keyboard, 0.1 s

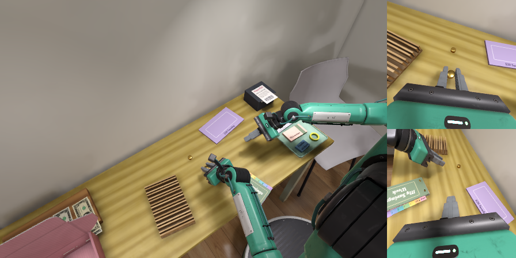R 179 869 597, -76 64 -14, -40 -29 87, 0. L -4 925 495, -52 65 56, 73 0 68, 19. Base. Camera 983, -5 80 60, 100 6 0

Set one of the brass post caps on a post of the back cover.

L> d19 r1 s4 e4 x19
